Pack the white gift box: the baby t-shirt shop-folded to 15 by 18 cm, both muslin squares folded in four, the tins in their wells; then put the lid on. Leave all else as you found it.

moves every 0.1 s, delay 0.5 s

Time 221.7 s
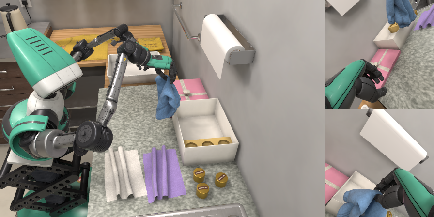C540 R508645469534594505593466513000t515536625i522551626m504550626r488547622l472549609e445657398 L476680551512599494412514545016t515469625i521438626m504438626r487437622l473435610e384678598

R470512500e493495489
R471515500e491493487
R471516500500500500500e490493486
R474518500e491494488
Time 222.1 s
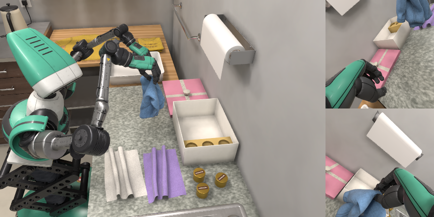C540 R492646470534594504593465513000t515536625i522551626m504550626r488547622l472549609e443657394 L476680551512599494412514545016t515469625i521438626m504438626r487437622l473435610e384678598

R476519500e493496491
R478518500e493495493
R480518499e493496492
R483516499e495497495
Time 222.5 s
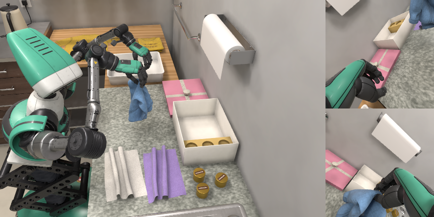C540 R479651470534594504593465513000t515536625i522551626m504550626r488547622l472549609e441655389 L476680551512599494412514545016t515469625i521438626m504438626r487437622l473435610e384678598

R485514499e498500497
R488512499
R491510500
R493507500
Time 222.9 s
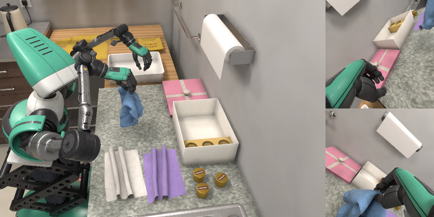C540 R468659470535594505593465512000t515536625i522551626m504550626r488547622l472549609e437653385 L476680551512599494412514545016t515469625i521438626m504438626r487437622l473435610e384678598

R495505500
R497502500
hold
hold
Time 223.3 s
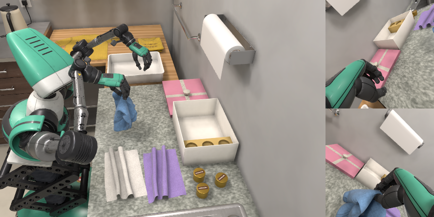C540 R461666470535594504593465512000t515536625i522551626m504550626r488547622l472549609e436653383 L476680551512599494412514545016t515469625i521438626m504438626r487437622l473435610e384678598

hold
hold
hold
hold
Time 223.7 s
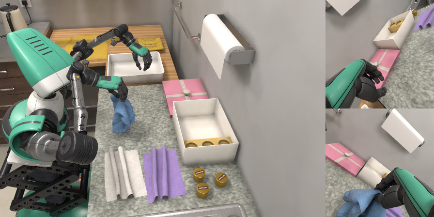C540 R459668470535594505593465512000t515536625i522551626m504550626r488547622l472549609e436653383 L476680551512599494412514545016t515469625i521438626m504438626r487437622l473435610e384678598

hold
hold
hold
hold
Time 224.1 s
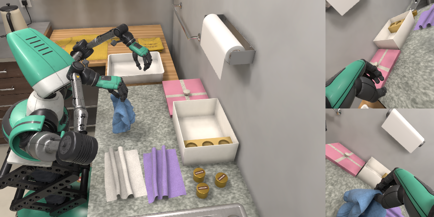C540 R459668470534594504593465513000t515536625i522551626m504550626r488547622l472549609e436653383 L476680551512599494412514545016t515469625i521438626m504438626r487437622l473435610e384678598

hold
hold
hold
hold
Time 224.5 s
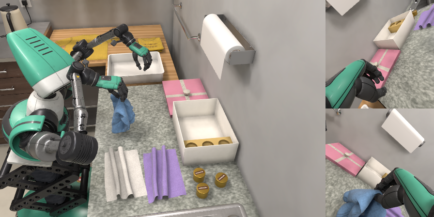C540 R459668470534594504593465513000t515536625i522551626m504550626r488547622l472549609e436653383 L476680551512599494412514545016t515469625i521438626m504438626r487437622l473435610e384678598

R500501500500500501500
R500503500
R500505500500500502500
R500507500500500502500
R500509501500500503500
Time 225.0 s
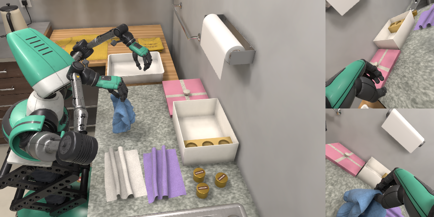C540 R459668470534594504593465513000t515536625i522551626m504550626r488547622l472549609e436653383 L476680551512599494412514545016t515469625i521438626m504438626r487437622l473435610e384678598

R500511501499500503500
R500512501499500503500
R500513501500500503500
R500514500500500503500
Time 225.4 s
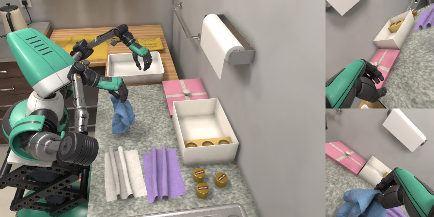C540 R459670470532595504594467513000t515536625i522551626m504550626r488547622l472549609e437654383 L476680551512599494412514545016t515469625i521438626m504438626r487437622l473435610e384678598

R501514500
R505514501500500502500
R508514502e502506498
R511513502499500501500e502505498
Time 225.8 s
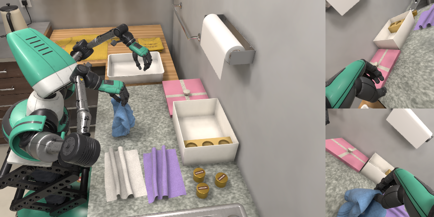C540 R459675470528596504595472513000t515536625i522551626m504550626r488547622l472549609e438656383 L476680551512599494412514545016t515469625i521438626m504438626r487437622l473435610e384678598

R513513502499500501500e502505499
R515513502500500501500
R515513502
R514512502500500501500
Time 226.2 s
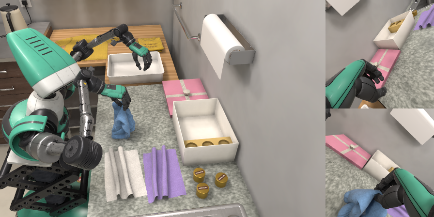C540 R460681470525597504596475513000t515536625i522551626m504550626r488547622l472549609e439659383 L476680551512599494412514545016t515469625i521438626m504438626r487437622l473435610e384678598

R513512502
R513512502500500501500
R513513502500500501500
R513512502500500501500
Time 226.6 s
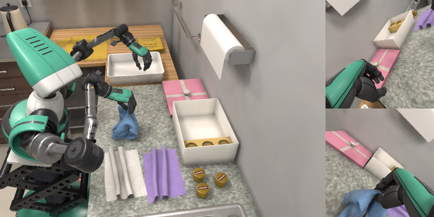C540 R466687471523597503596477513000t515536625i522551626m504550626r488547622l472549609e440661383 L476680551512599494412514545016t515469625i521438626m504438626r487437622l473435610e384678598

R513512502500500502500
R513512502
R513512502500500501500
R513511502500500501500
